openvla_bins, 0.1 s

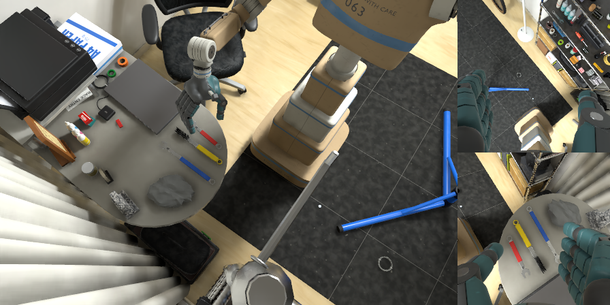R -96 -129 1197, -4 76 64, -90 25 -35, 104, tips 0 -69 181, 43 61 184, 14 61 184, -14 61 184, -43 61 184. L 755 34 541, 5 69 72, -96 23 -16, 156, tips 0 97 180, 43 -93 183, 14 -93 183, -14 -93 183, -43 -93 183. Camera 1350, 2 -34 -94

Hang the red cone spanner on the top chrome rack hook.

130 125 139 132 116 124 138 128 130 128 128 125 128 128 125 128 128 125 128 128 125 128 128 128 128 128 128 128 255 128 128 128 128 128 128 128 128 128 128 128 128 128 128 128
